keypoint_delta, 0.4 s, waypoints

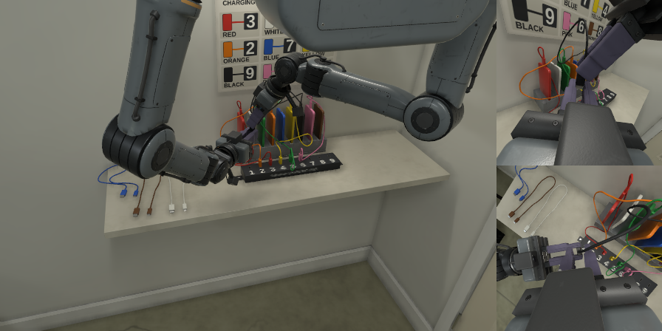R 24 511 997, -43 87 25, 49 0 87, 21. L 15 552 993, 49 0 87, 87 0 -49, 15. Base. Camera 1514, 1 56 83, 100 -1 0

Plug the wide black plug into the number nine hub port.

R496507502510501519490501482 L500500500486500508512500493 B500500500
